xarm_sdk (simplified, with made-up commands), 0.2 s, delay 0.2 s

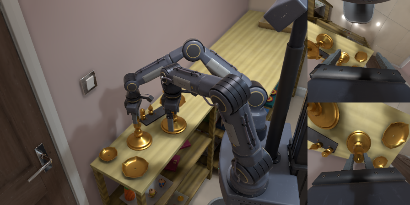R 601 -119 937, 1 0 -100, -4 100 0, 30. L 375 25 1101, 0 0 -100, 0 100 0, 110. Base. Camera 156 971 1970, 24 -74 -62, -97 -24 -7
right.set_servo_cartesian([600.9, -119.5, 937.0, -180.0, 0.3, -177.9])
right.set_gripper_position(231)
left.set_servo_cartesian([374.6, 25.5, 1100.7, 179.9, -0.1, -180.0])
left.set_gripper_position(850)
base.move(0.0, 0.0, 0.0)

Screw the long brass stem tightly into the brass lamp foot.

right.set_servo_cartesian([600.2, -119.1, 929.2, -180.1, -0.2, -190.3])
right.set_gripper_position(3)
left.set_servo_cartesian([375.4, 25.1, 1100.6, 179.9, -0.1, -180.0])
base.move(-0.2, 0.2, 0.0)
